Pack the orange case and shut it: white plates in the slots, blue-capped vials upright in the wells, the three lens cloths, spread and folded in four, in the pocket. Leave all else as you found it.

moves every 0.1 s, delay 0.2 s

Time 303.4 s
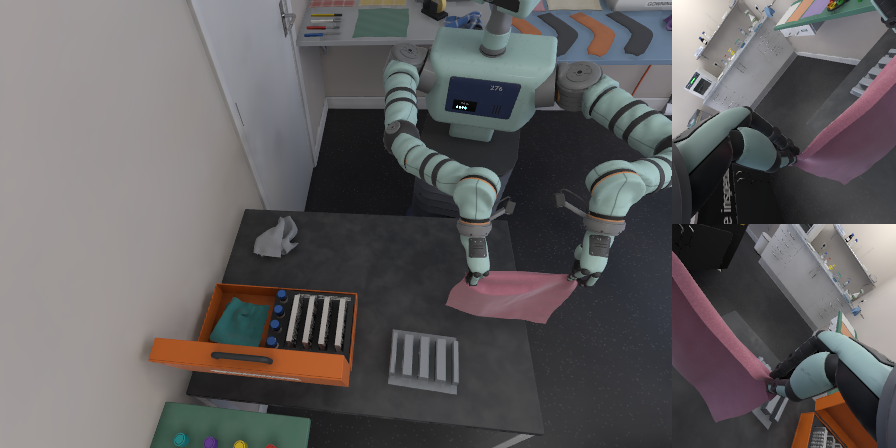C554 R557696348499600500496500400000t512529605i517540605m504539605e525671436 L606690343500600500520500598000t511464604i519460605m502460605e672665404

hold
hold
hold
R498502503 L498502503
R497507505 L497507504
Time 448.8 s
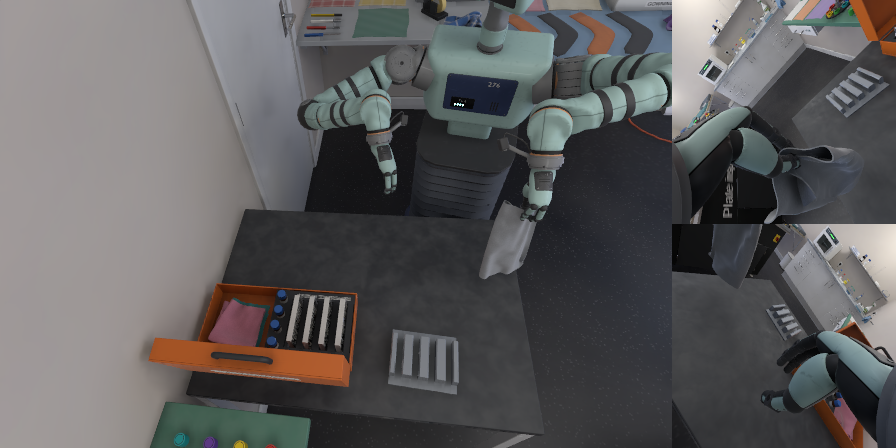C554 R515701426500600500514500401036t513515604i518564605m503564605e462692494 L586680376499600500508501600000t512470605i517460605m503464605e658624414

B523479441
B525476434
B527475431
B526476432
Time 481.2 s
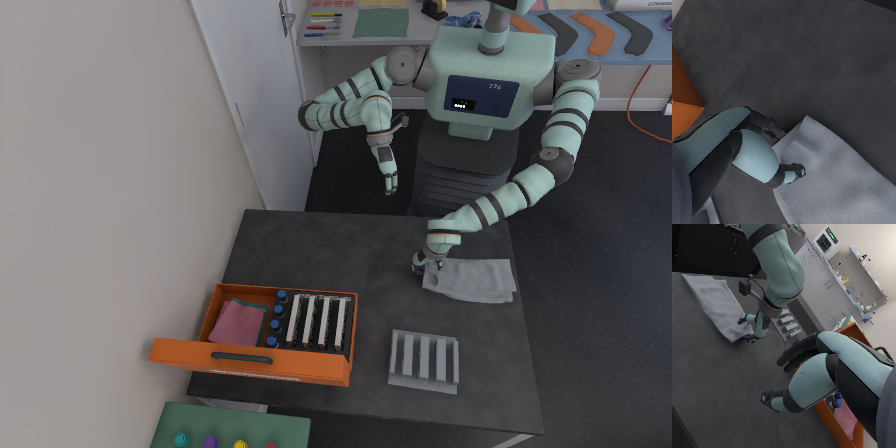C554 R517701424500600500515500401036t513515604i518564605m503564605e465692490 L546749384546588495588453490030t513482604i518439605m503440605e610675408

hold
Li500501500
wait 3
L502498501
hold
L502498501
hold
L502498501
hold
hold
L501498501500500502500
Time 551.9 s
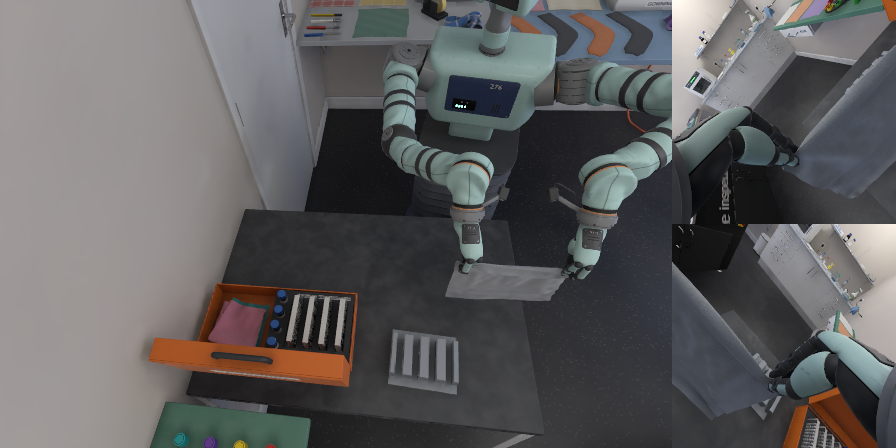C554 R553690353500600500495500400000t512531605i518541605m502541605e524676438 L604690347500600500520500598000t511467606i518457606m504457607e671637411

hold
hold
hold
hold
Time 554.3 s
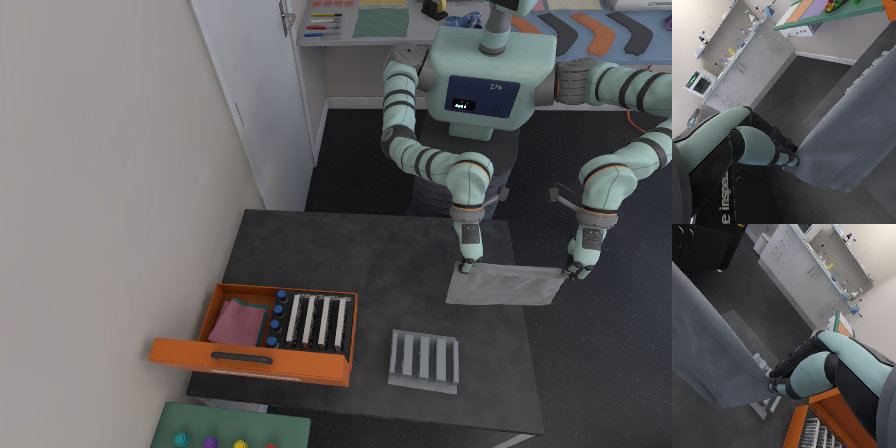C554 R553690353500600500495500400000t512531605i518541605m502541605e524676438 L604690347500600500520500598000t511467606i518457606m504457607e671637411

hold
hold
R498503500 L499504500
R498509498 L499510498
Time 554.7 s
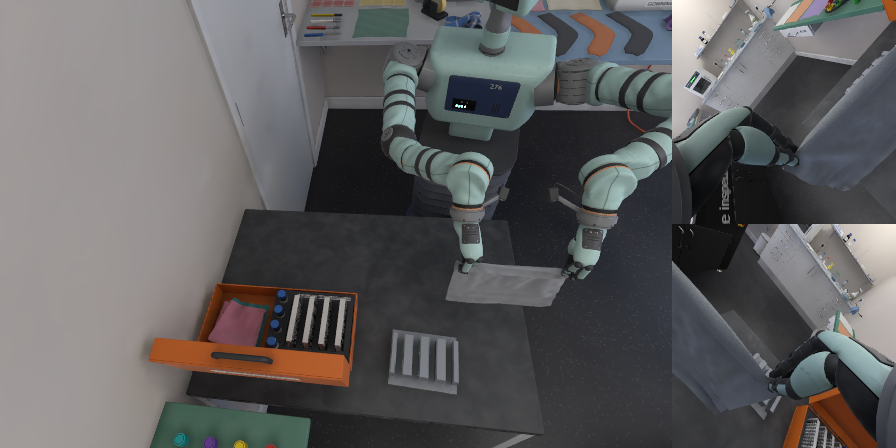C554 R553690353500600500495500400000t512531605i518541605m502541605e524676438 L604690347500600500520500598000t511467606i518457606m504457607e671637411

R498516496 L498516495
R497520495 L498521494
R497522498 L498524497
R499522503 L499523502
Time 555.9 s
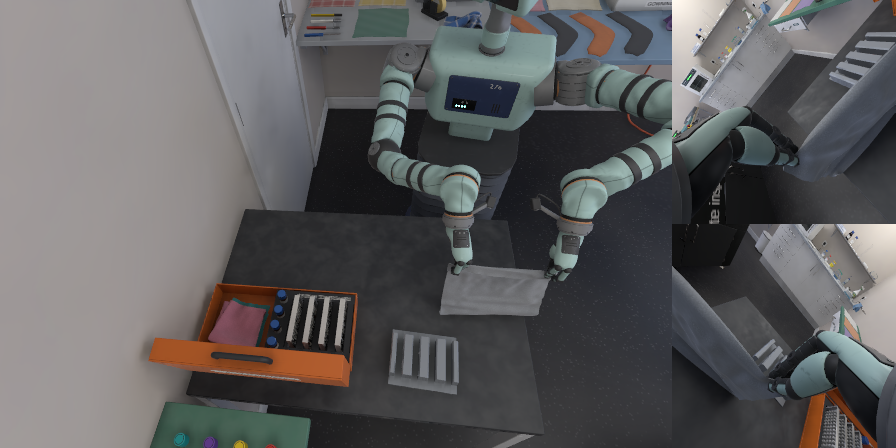C554 R554709364500600499495499400000t512531605i518541605m502541605e514695444 L605709358500600499520501598000t511467606i518457606m504457607e676643411

R501508526 L502509525
R501510525 L502510524e503501501
R501510522 L502510522e500501500
R501509519 L501509519e502501500
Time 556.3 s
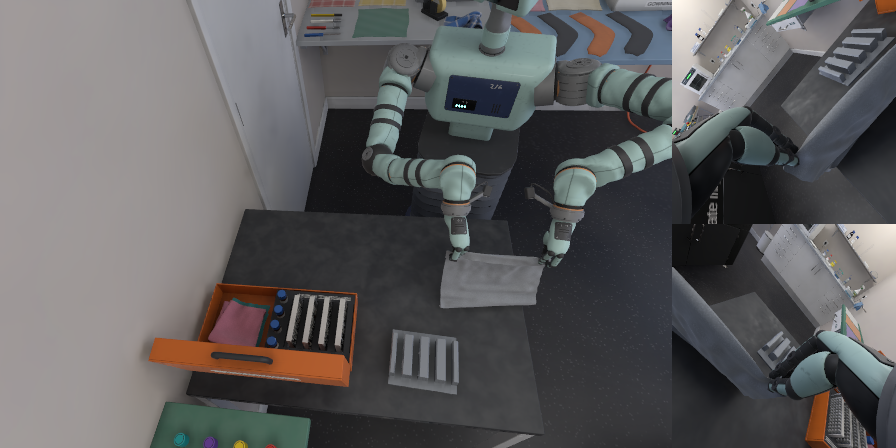C554 R555713375500600499495499400000t512531605i518541605m502541605e510703449 L606713369500600499520501598000t512467606i518457606m504457607e679643412

R501507514 L501508514
R500505510 L501505510
hold
R500499503
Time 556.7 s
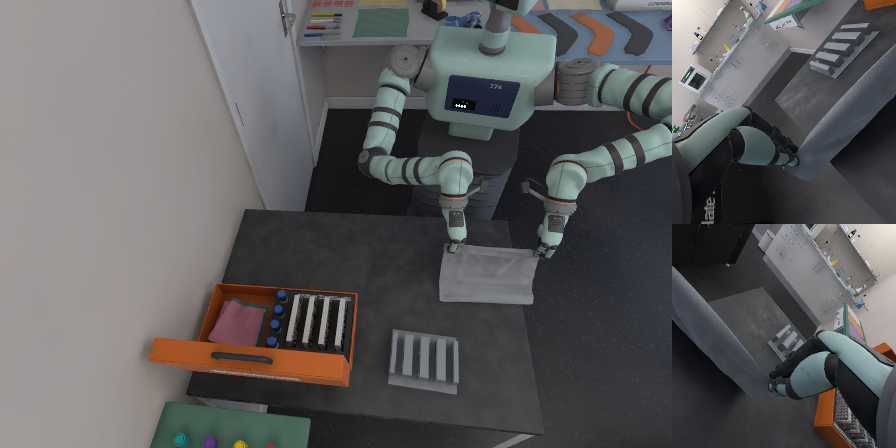C554 R556717382500600500495500400000t512531605i518541605m502541605e509707452 L607718376500600500520500598000t511467606i518457606m504457607e679644412

hold
hold
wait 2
R499501505 L500501505
R500504508 L500503509
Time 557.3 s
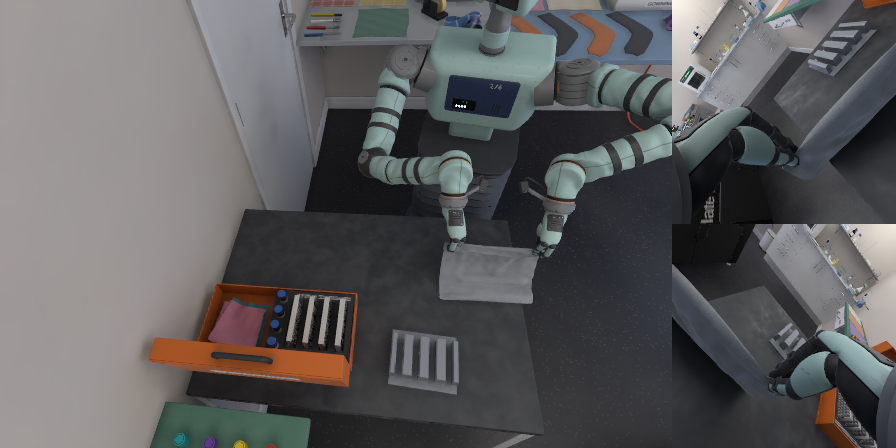C554 R556718383500600500495500400000t512531605i518541605m502541605e509707452 L607718377500600500520500598000t511467606i518457606m504457607e679644412

R500506512 L501506512
R501508515 L501508515
R501510516 L501509516
R501510516 L502509516
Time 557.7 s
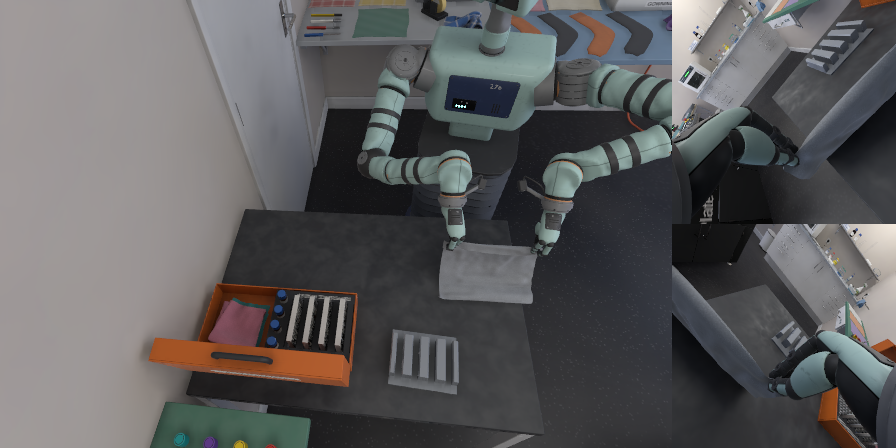C554 R556720387500600500495500400000t512531605i518541605m502541605e507711455 L607721380500600500520500598000t512467606i518457606m504457607e680646412

R501510515 L502510515
R501511515 L501511515
R501512514 L501512514
R501512513 L501512513
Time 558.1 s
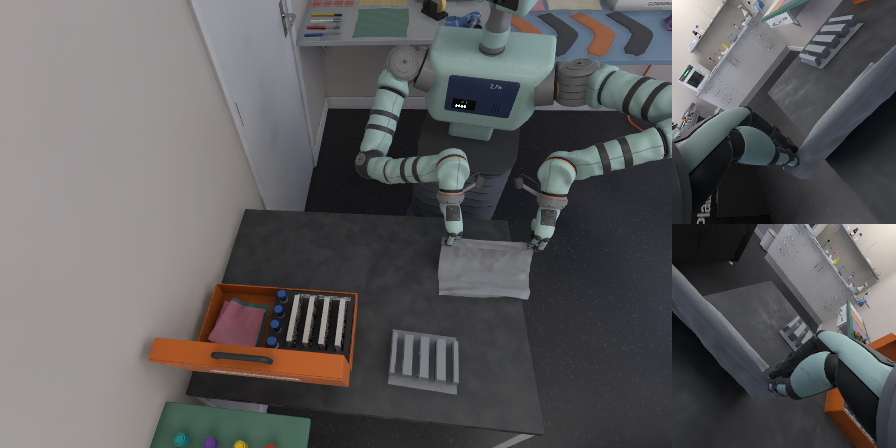C554 R557725393500600500495500400000t512531605i518541605m502541605e506716459 L608726387500600500520500598000t511467606i518457606m504457607e680648411

R500511512 L501511512
R500510511 L501509511
R500507508 L500507508
R500504505 L500504505
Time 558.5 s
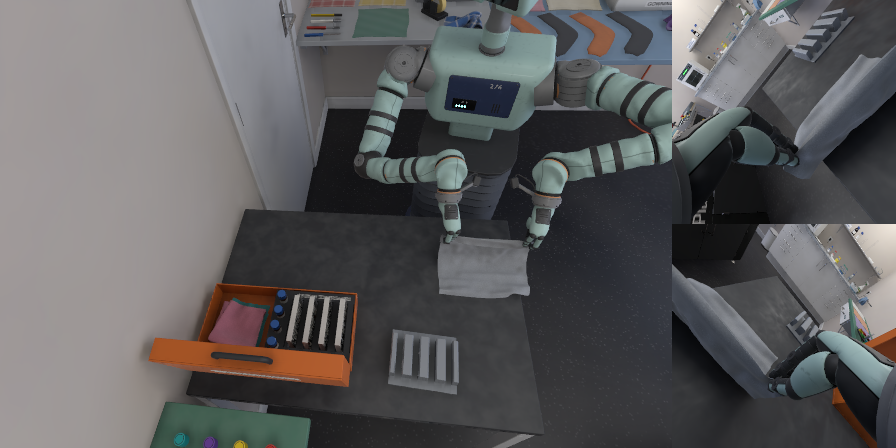C554 R558731398500600500495500400000t512531605i518541605m502541605e505720463 L609731392500600500520500598000t511467606i518457606m504457607e679652409

R500501503 L500501503
hold
hold
hold
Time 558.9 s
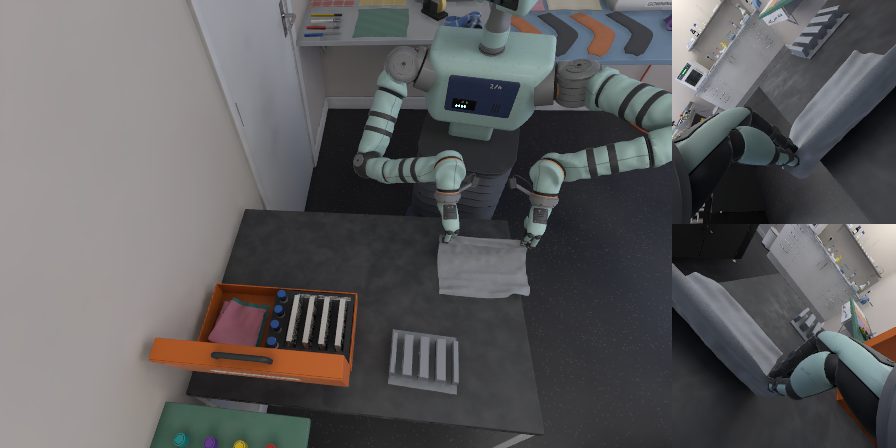C554 R558733400500600500495500400000t512531605i518541605m502541605e505721464 L609733393500600500520500598000t511467606i518457606m504457607e678653409

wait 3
R499500497 L500500497501501500500
R499502491501500500500 L500501491502501500500
R499503485503500500500 L500502485502500499500
R499504481504500500500 L499504481503500499500e496498498
R498506480504500500500 L499505479504500499500
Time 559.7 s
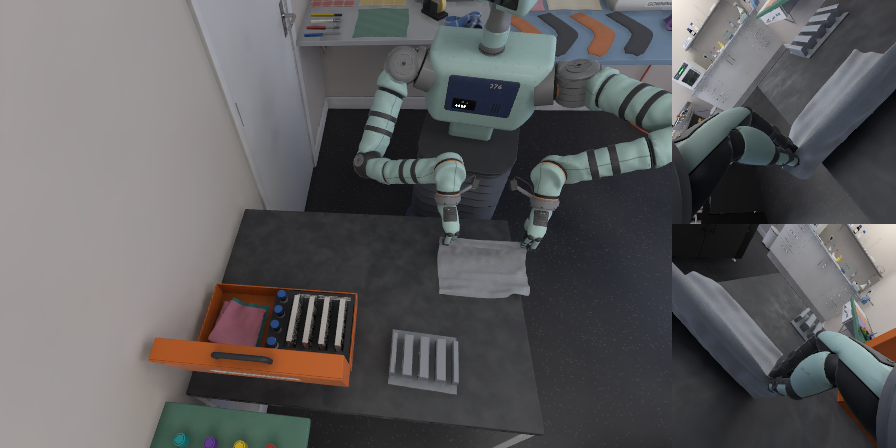C554 R558734397500600502495502400000t512531605i518541605m502541605e506719462 L609734391500600502520498598000t511467606i518457606m504457607e678653409

R498506480504500499500 L499505480505500499500
R497508481506500499500 L498507481506500499500
R497510482507500500500 L498509481507500499500
R498511483508500500500 L498511483508500498500
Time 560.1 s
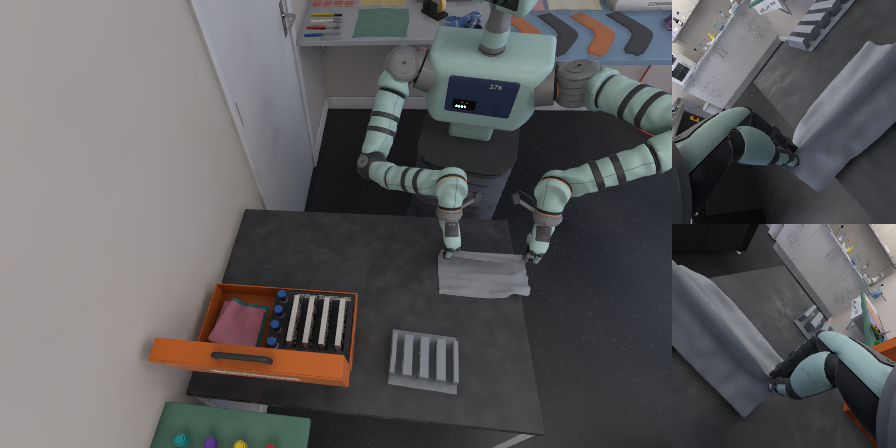C554 R557737389501600508495508400000t512531605i518541605m502541605e508716458 L608737383502600508520492598000t512467606i518457606m504457607e677653408

R497513484509500500500 L498513484509500498500
R498515485510500499500 L498515485509500498500
R498516487510500499500 L498516487510500498500
R498515489509500500500 L498515489510500498500
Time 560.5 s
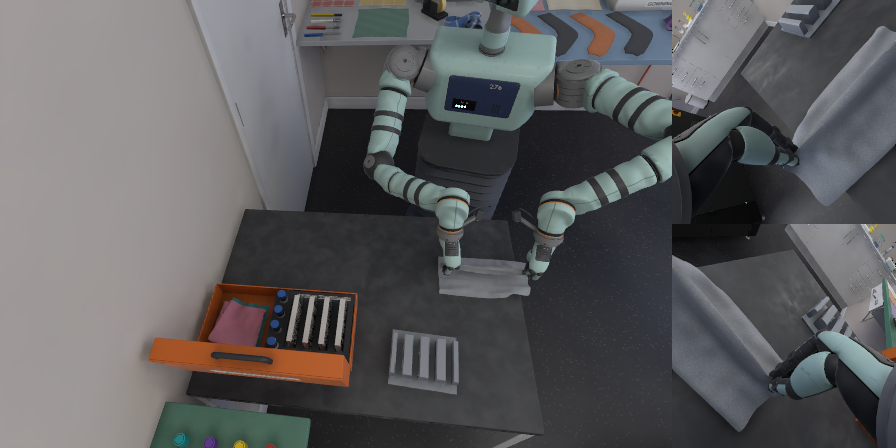C554 R556743381501598522495522402000t512531605i518541605m502541605e514712453 L607743375504598521520479596000t512467606i518457606m504457607e672655405

R498512491509500500500 L498512490509500498500
R498509494507500500500 L499508493506500499500
R498505496504500500500 L499505496504500499500
R499502499502500500500 L500502499
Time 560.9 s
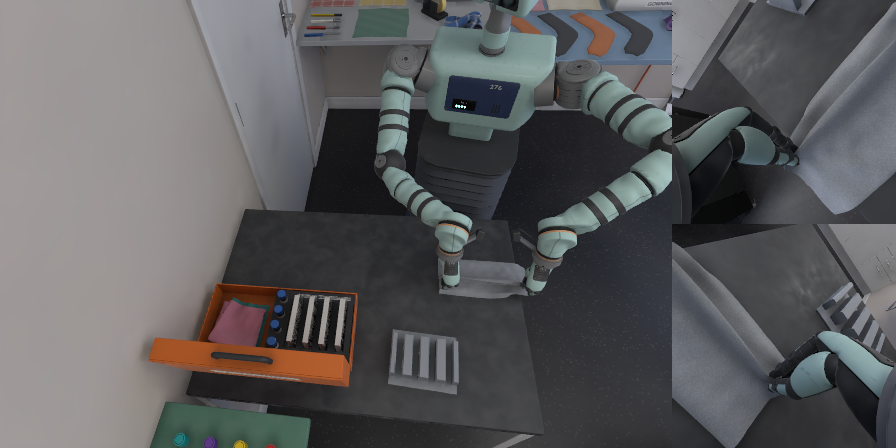C554 R556750376502593537496537407000t512531605i518541605m502541605e521706447 L607750369507593536519463591000t512467606i518457606m504457607e665660403

L500499501501500500500
hold
L499498501
R499498502 L499498501499500500500
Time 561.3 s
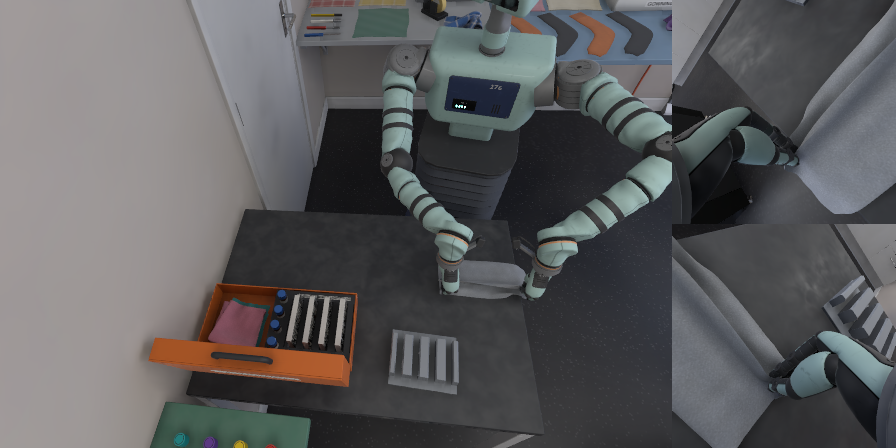C554 R556752374502591541496541409000t512531605i518541605m502541605e525704446 L607752368508591540519459589000t512467606i518457606m504457607e664662402

R499496502497500500500 L500497501497500500500
R499493502494500500500 L500495501494500501500
R499491502491500500500 L500492502491500502500e504493502
R499490502488500500500 L501491503489500502500
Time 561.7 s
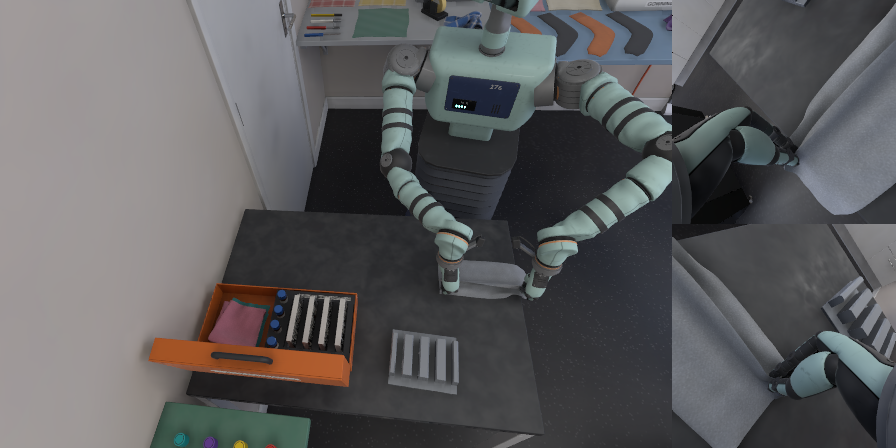C554 R556752374502592539496539408000t512531605i518541605m502541605e524704446 L607751368508592538519461590000t512467606i518457606m504457607e664662402

R499490502487500500500 L500491502487500502500
R500491502487499500500 L500493501487500502500
R500493501487499500500 L501494501488500503500
R499495501488500500500 L500496502488500503500
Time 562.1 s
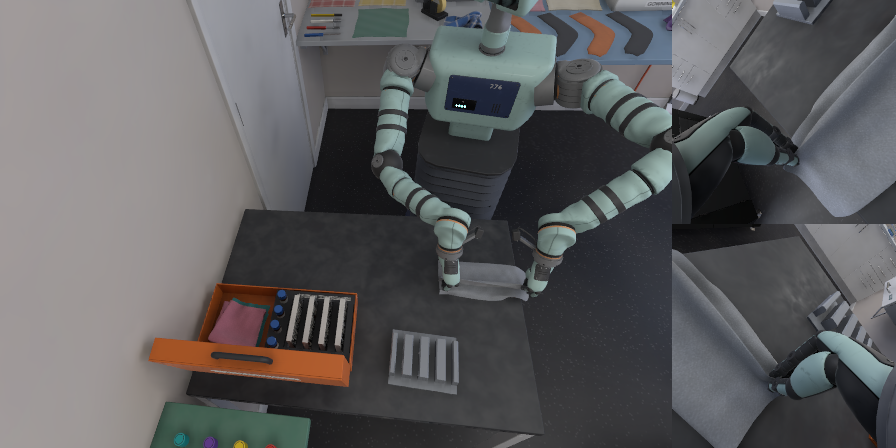C554 R556748374501598521496521402000t512531605i518541605m502541605e516710451 L607748368504598520520479596000t512467606i518457606m504458606e668659404

R499496501488500500500 L500497501487500502500
R499497501487500501500 L500497501487500502500
R499497501487500501500 L500497501487500503500
R499497501487500500500 L500497501487500503500
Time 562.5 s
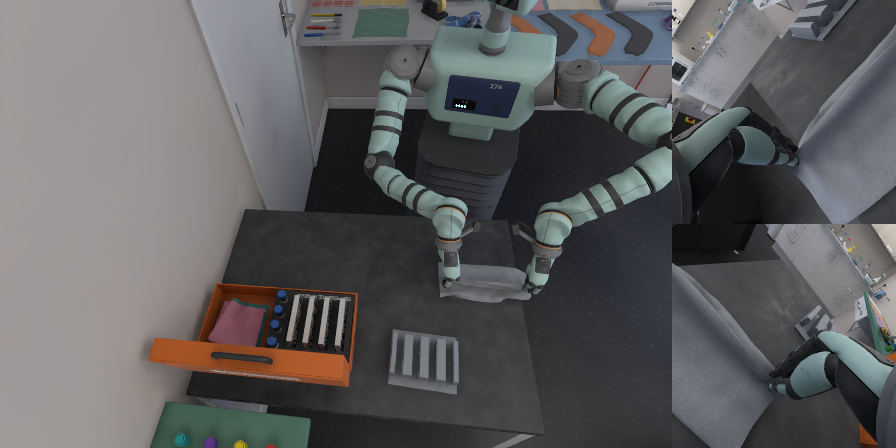C554 R556746373500600501496501400000t512531605i518541605m502541605e512714456 L607747367500600501520498598000t512467606i518457606m504458606e672661405

R499499501487500500500e490507509 L500498501487500503500
R499500501487500500500 L500500501488500502500e501511500
R499502501489500500500 L500502501489500502500
R499503501491500500500 L500503502491500502500
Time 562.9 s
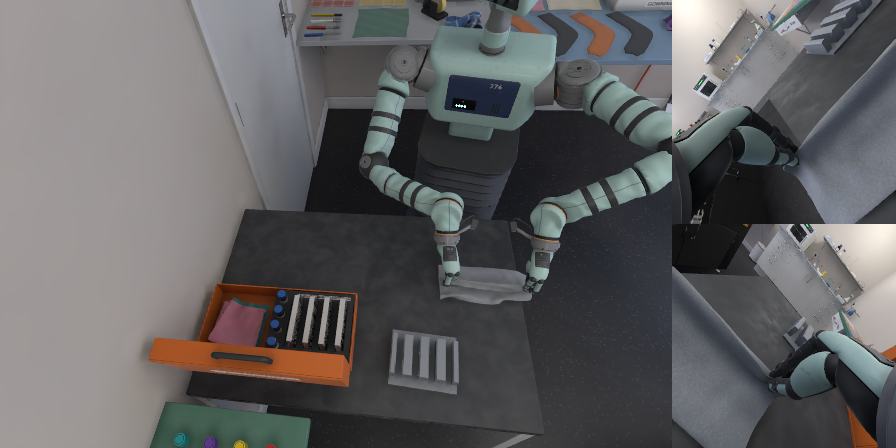C554 R556746372499598482496482402000t512531605i518540605m502541605e508718460 L607747366496598482520518596000t512467606i518457606m504458606e674666405

R500506503494500500500 L500506503494500501500
R500507504 L500508504
R500507504502500500500 L500507504502500499500
R499505504506500500500 L500505504506500499500
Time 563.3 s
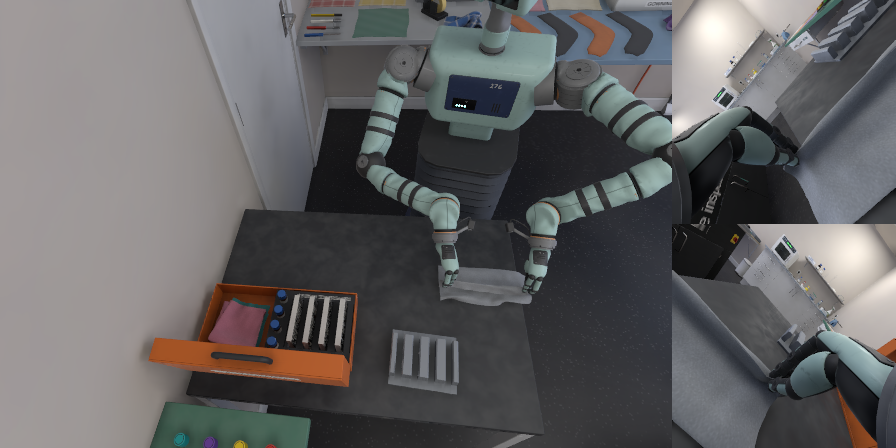C554 R556748372499596471496471404000t512531605i518540605m502541605e507721464 L607749366494596471519529594000t512467606i518457606m504458606e675671405

R499503504506500500500 L500503504506500499500
R500501504505500500500 L500501504505500499500
R500500503
hold
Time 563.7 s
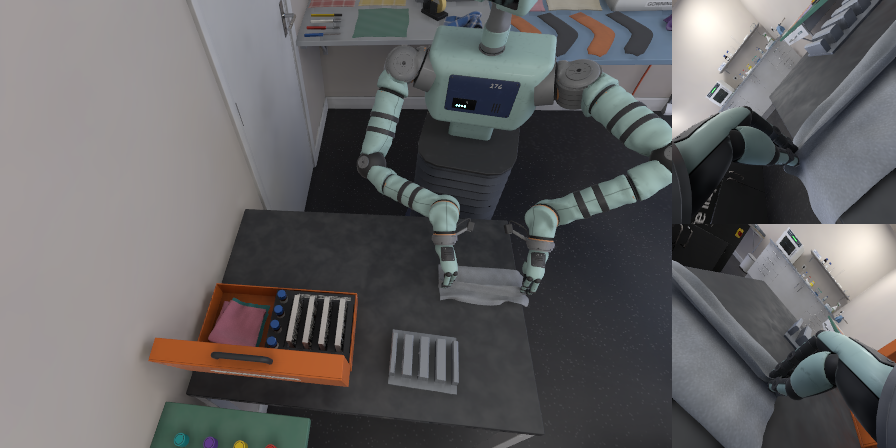C554 R556751374499597478496478403000t512531605i518540605m502541605e508720463 L607752368495597478520522596000t512467606i518457606m504458606e674670405

hold
hold
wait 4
R499497501498500500500 L500498500498500500500
R499496501495500500500 L500496499495500501500
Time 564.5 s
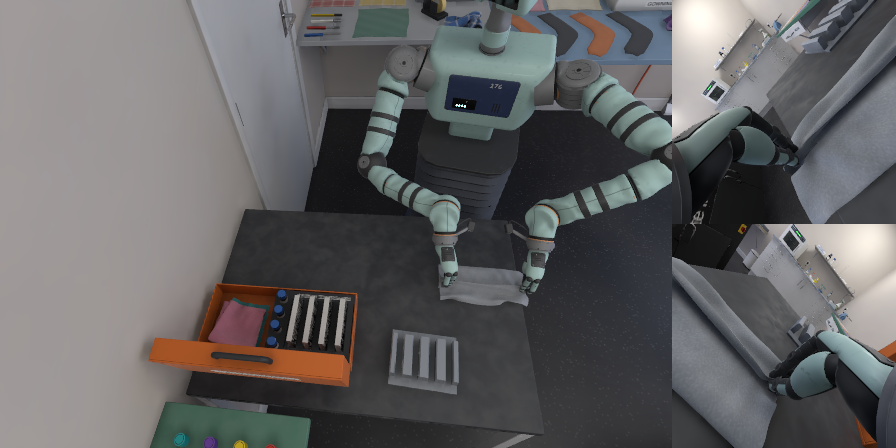C554 R556751374499598479496479402000t512531605i518540605m502541605e508720463 L607752368495598480520521596000t512467606i518457606m504458606e674670405

R500495500492500500500 L499495498492500502500e500505500
R500495499490500501500 L500495497490500502500e500507500
R500497498491500501500 L500496496491500501500e499507500
R499498496494500500500 L499498495494500501500
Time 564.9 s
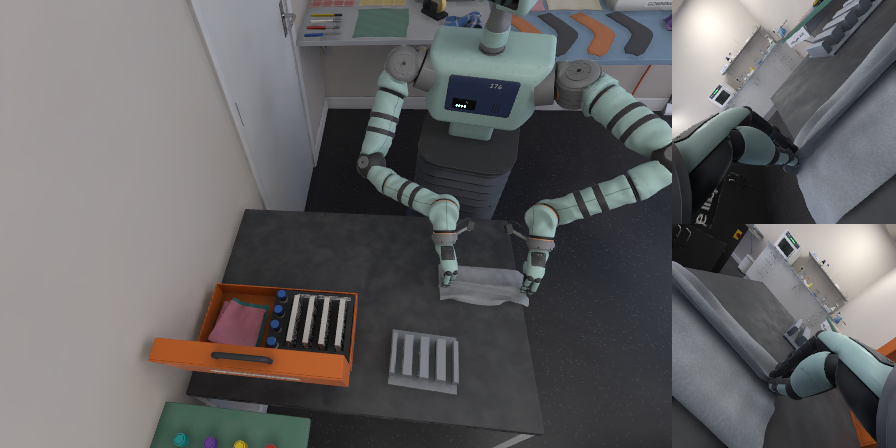C554 R556750373499596471496471405000t512531605i518540605m502541605e507722465 L606751367493596471519529594000t512467606i518457606m504458606e674672405

R499499495499500500500 L499500495500500500500
R499501496504500500500 L499502496504500499500
R499502497508500499500 L499501497507500499500
R499502498510500499500 L499501498510500498500
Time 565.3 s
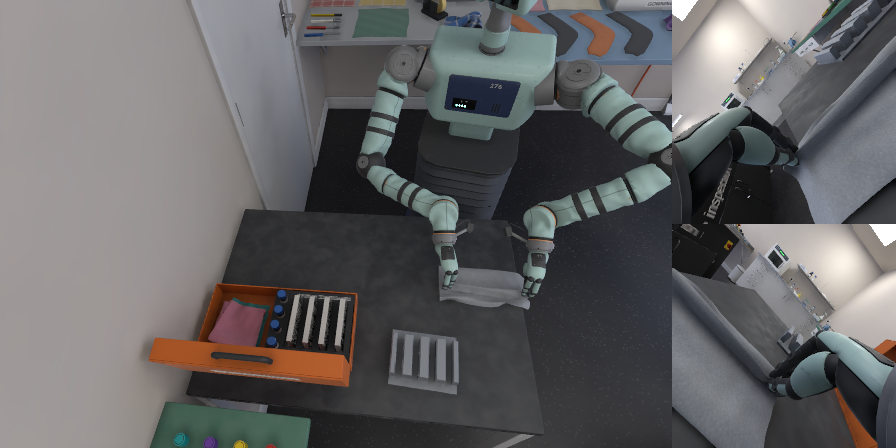C554 R556750371498594466496466406000t512531605i518540605m502541605e508721464 L606751364493594467519534592000t512467606i518457606m504458606e673673405

R499501499511500500500 L500501499511500497500
R499502499511500500500 L500501498510500498500
R499502499510500500500 L499501499509500498500
R499502499508500500500 L499500499508500498500e492490497
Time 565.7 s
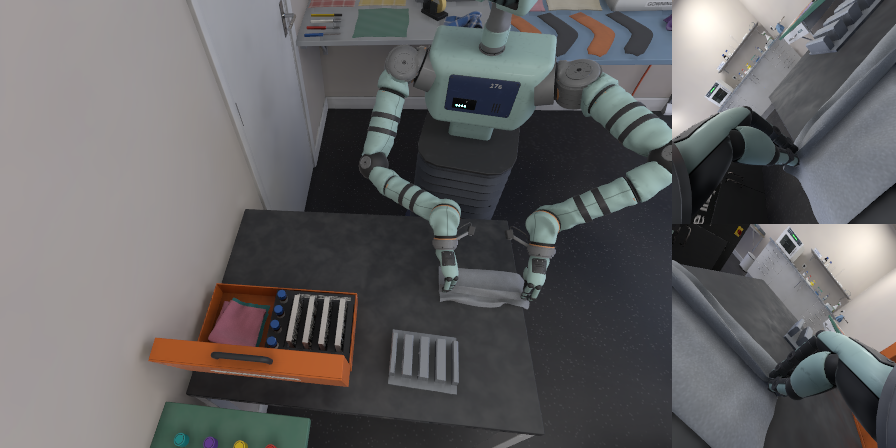C554 R555751370499598480496480402000t512531605i518540605m502541605e510718459 L606752363496598481520519596000t512467606i518457606m504458606e672669404

R499502499506500500500 L500499499506500499500
R500500500504500500500 L500498500504500499500
R500498501
Re498496497 L500499501501500500500
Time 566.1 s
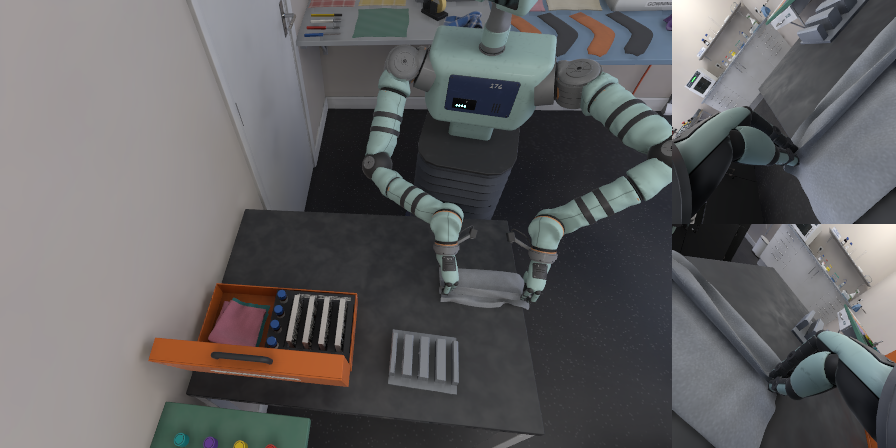C554 R555753370500600491495491401000t512531605i518540605m502541605e512716457 L606753363498600491520509598000t512467606i518457606m504458606e670666404

hold
hold
Rt503523490
R499499500501500500500t502515494i499493497m501500499 L500499500t503482493i499509496m500503497
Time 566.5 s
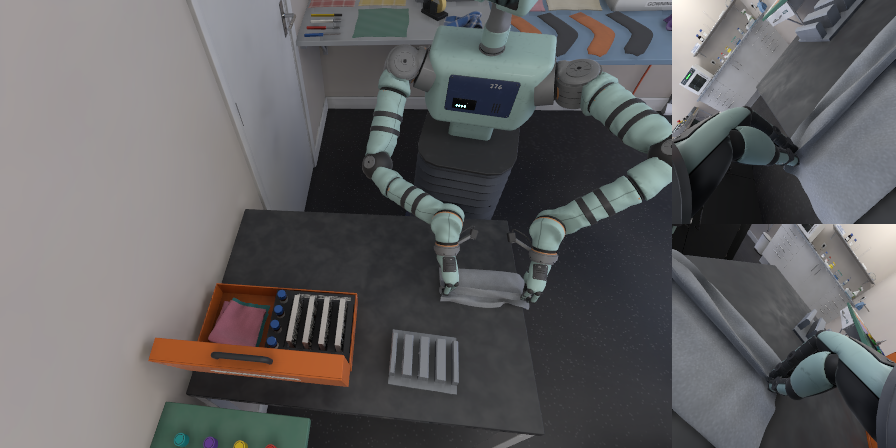C554 R556753370499600492496492400000t512531605i518540605m502541605e512715456 L606753363498600493520507598000t512467606i518457606m504458606e669666404

R499499499t501500498i500509501m500510500 L500499499501500500500t501500498i500495500m499491500
R499499499501500500500t501490500i500517501m500516501 L499498498t501512499i499486501m500487500
R499498499t501487500i499518500m501514500 L499498498501500499500t501515498i499483499m500484499
R500498498i500515499m501511500 L499498499t501515499i499486499
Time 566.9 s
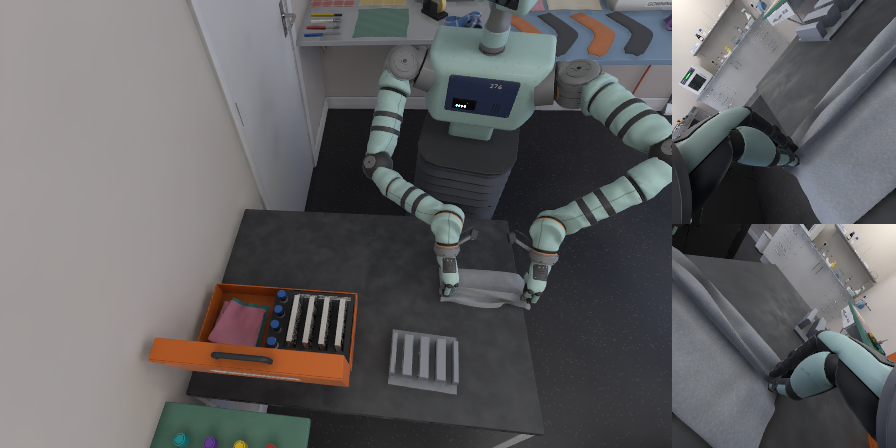C554 R555753369500600494495494400002t512531604i518544606m503546605e512714456 L606753362498600494520506598000t512467605i519455606m504453606e669666403

R500498499501500499500t500494500i500506499m501505500 L499498499t500507499i500493499
R500498499i500502500 L499498499501500500500t500502500i500498500m500498500
R500498499501500500500 L499498499
R499499499 L500498499501500500500i500501500
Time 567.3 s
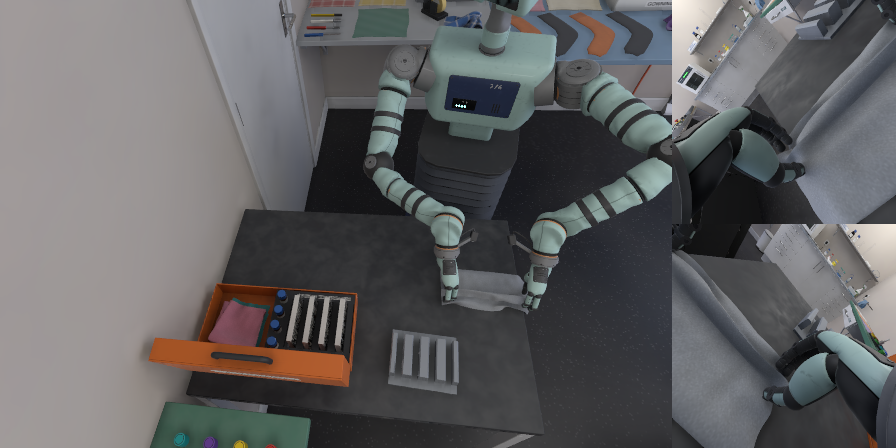C554 R555753368500600495495495400028t513519604i518560605m504559605e513713455 L606753361499600495520505598029t513481604i518440605m504440605e668665403

R499499499501500500500 L499498499
R499498499 L499498499
hold
hold
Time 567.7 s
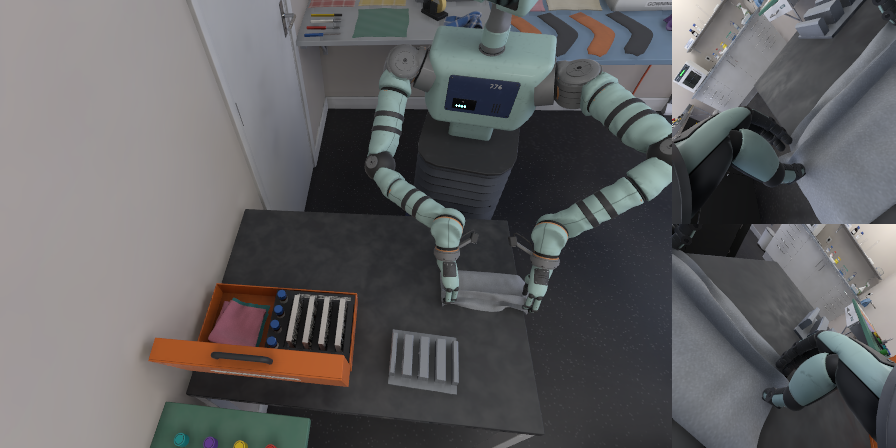C554 R555753367500600497496497400029t513519604i518560605m504559605e514712454 L606753360499600497520503598029t513481604i518440605m504440605e668665403

hold
R500495501t500506500i500495500m500495500 L499495501t500495500i500505500m500504500
R500492501 L499492501
R500489502i500495500m500495500 L498489502i500505500m500504500
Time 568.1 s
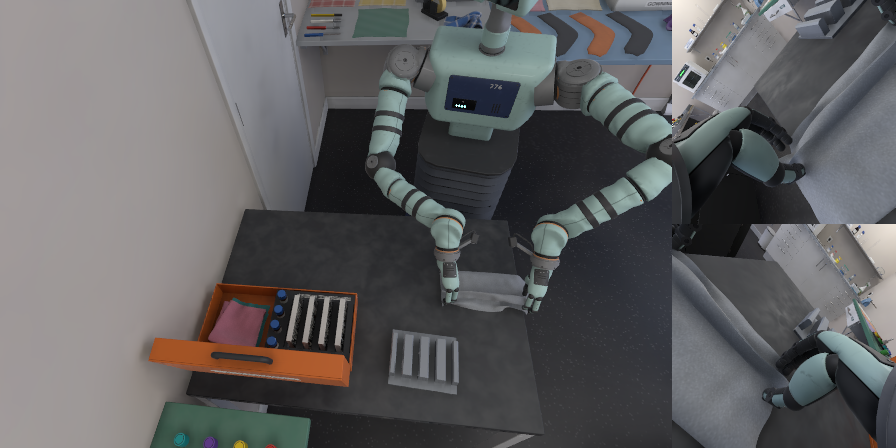C554 R555752367500600497495497400027t513519605i518559605m504559605e514712453 L606753360499600497520503598027t513480604i518441605m504441605e668665403

R501486503t500504499i500497499m500499499 L497487503t500499500i500501500
R502487503499500500500t501511497i500493498m500497499 L495488505t500496499i500503499
R503490504t500501500i500499500m499500500 L492490506499499500500t500499500i500502500m500502500
R505494505499500500500t500506498i500496499m500497499 L489494507t500496499i500503499
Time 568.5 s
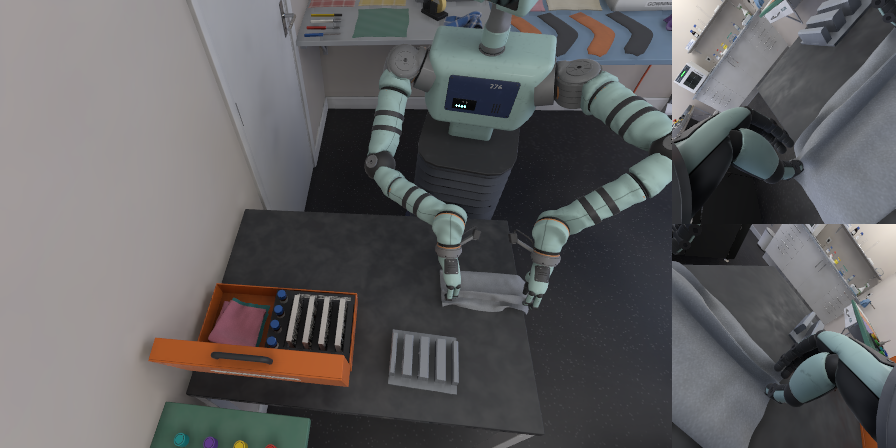C554 R556748367500600496495496400014t513527604i518553605m504554604e513711453 L604748360499600497520503598019t513476604i518446605m504444605e668662403

R505499504t499496502i500502501m500500501 L488498507499499500500t501490497i500507498m500504499
R504504503499500500500t500502500i500499500m500499500 L490504505t499500500i500500501m499500500
R503508503t499496501i500502501m500501501 L493509504499500500500t500495499i500503500m500502500e491506497
R501509502 L497510503t499505502i500496501m500500501
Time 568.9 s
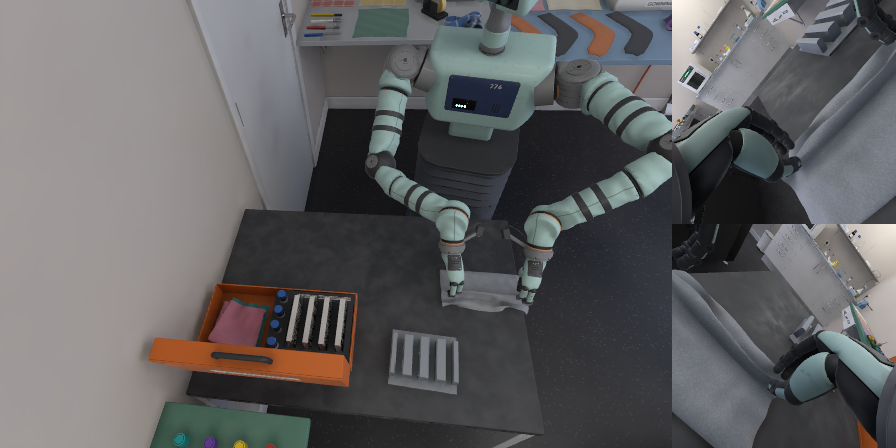C554 R558748368500600495495495400012t513528604i518552605m504553605e514712453 L600748363498600495519505598008t514469603i518451604m504447605e665663402

R500508502 L499508502
R500506502 L500506501
R500504501 L500504501
hold
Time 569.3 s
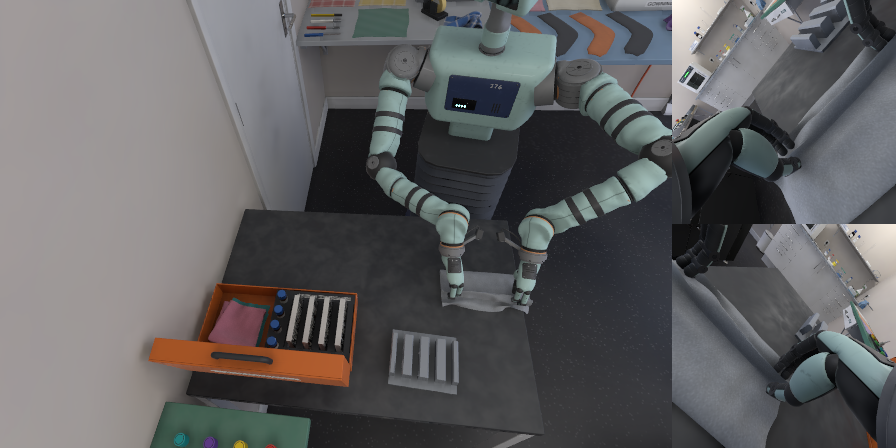C554 R558752369500600495495495400015t512526604i518553605m504553605e515714454 L599752363498600495519505598014t513473604i518447605m504447605e663665402

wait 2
R499499502
R499500501 L499499501
R500501501
R500501501
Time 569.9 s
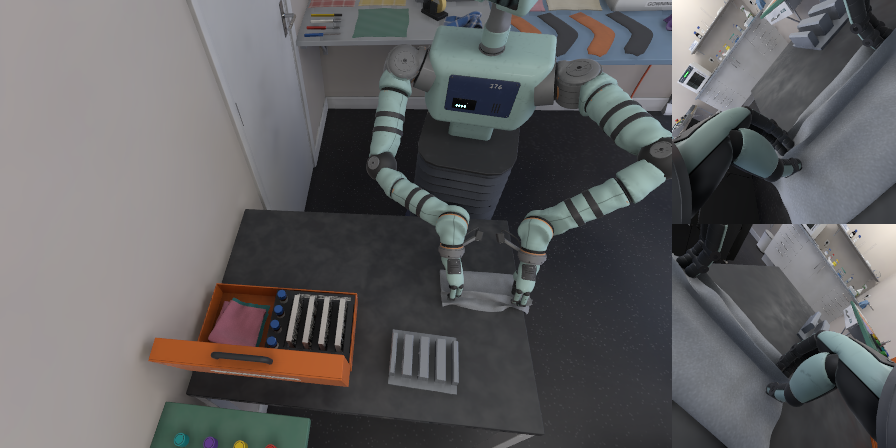C554 R558753369500600495495495400015t512526604i518553605m504553605e515714454 L599753363498600495519505598015t513474604i518447605m504447605e663666402

R500501501 L500499502
R500501501 L500500501
R499501501 Lm500499500
R499501501t501499501
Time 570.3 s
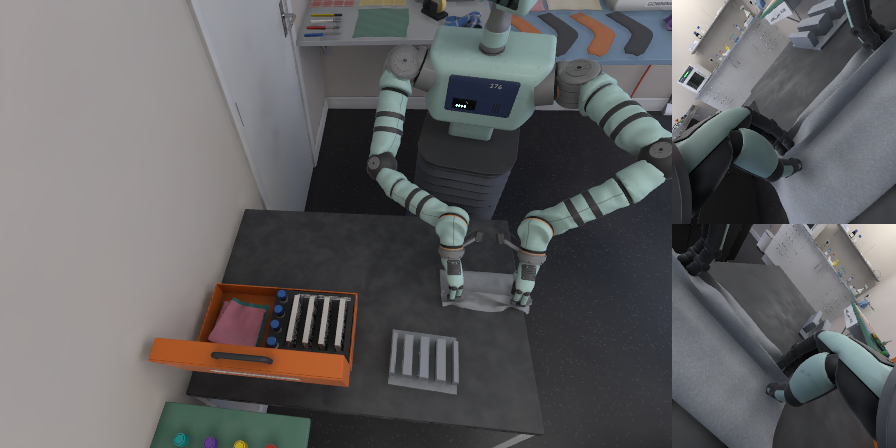C554 R558754368500600495495495400015t512526604i518553605m504553605e515714455 L599753363498600495519505598015t513474604i518447605m504447605e663666402

Rt501499501 Lt500501500
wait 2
Rt501493500i500507500m500505500 Lt500507500i500494500m500493500
R499501500t502485500i500512500m500511500 Lt500515500i500489500m499486499
R499501499t502480500i500513500m500512500 L499499499t501519499i500487500m499482499
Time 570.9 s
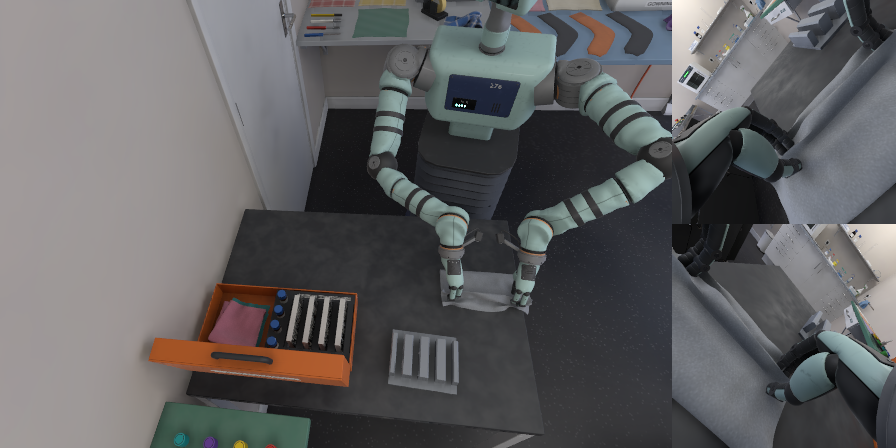C554 R558753368500600495495495400016t512526604i518554605m504554605e515714454 L599754363498600495519505598016t512475604i518446605m504446605e663666402

R500501499t502480500m500509500 L499499498t501518499m500487499
R500501499t501483499 L499500498t501514499m500497500
R499501498i500501500 L500499498m501503501
R499501498 L500499498t500505500
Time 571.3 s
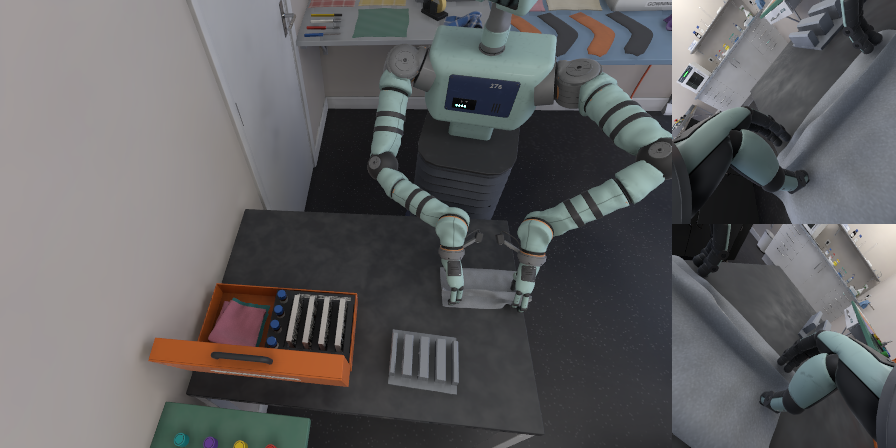C554 R558753367500600495496495400044t514509604i518566605m503566605e516713454 L599754362498600495519505598049t513492603i518434605m503430604e663667402

R499500498t500504501i500497500m500498500 L499499498t500501501
R499500499t500515500i500492499m500496499 L499499498t499498501m500501500
R499500499t500524498i500488498m500494498 L499499497t499496501
R499501498t501524497i500489498m500494499 Lt499494501
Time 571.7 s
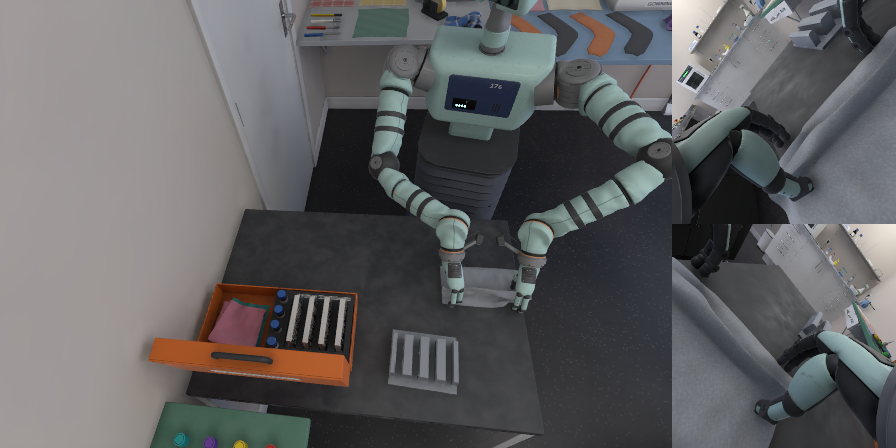C554 R558753366500600495495495400048t514505604i518565605m503566605e517713453 L599754361498600495519505598052t513497604i518433605m504433605e662667401

R499501498t500514498m500494500 L499499498t500493500
Rt500504500i500497500 Lt500492500
R500499500t499498502m500496501 L500500500t500492500
Rt499496502i500501501 Lt500494500
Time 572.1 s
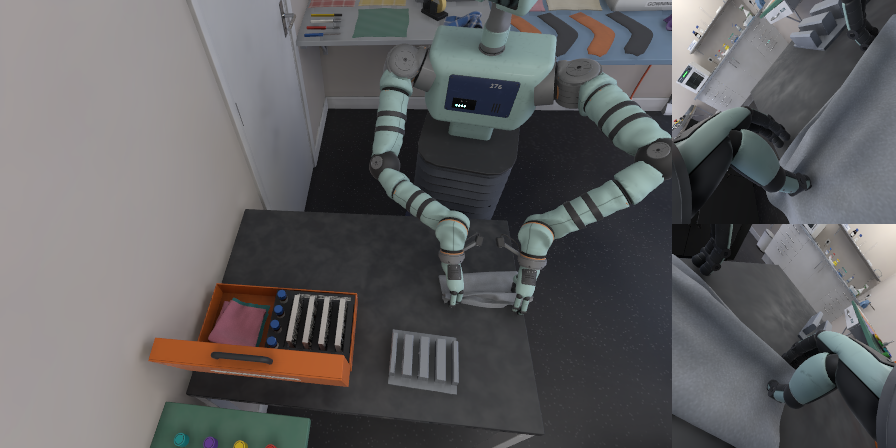C554 R558754365500600495495495400015t514529602i518553603m503558604e517712453 L598753360499600495519505598046t512492604i518433605m504433605e662667401

R500500501m500498500 Lt500495500
Rt500496501i500500501m500498500
hold
Rt500495501
hold
R499499501 L500498501
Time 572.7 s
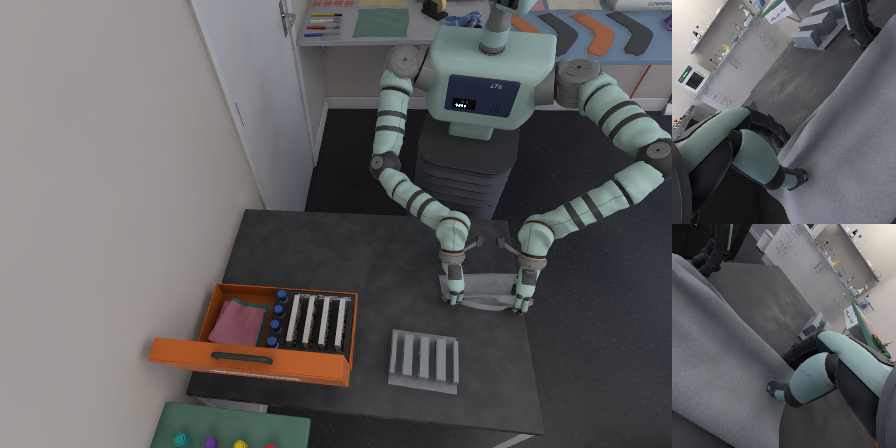C554 R558754365500600495495495400014t513527603i518553605m504554605e517712453 L599753360498600495519505598041t512487604i518433605m504433605e662667401

R499496502 L500495501
R499492502 L500491502t501500501
R500487502 L500487504499499499500t500502500
R500484504t500497501i500505501m500504501 L501485505
R499484506t500492501i500511501m500510501 L501485506
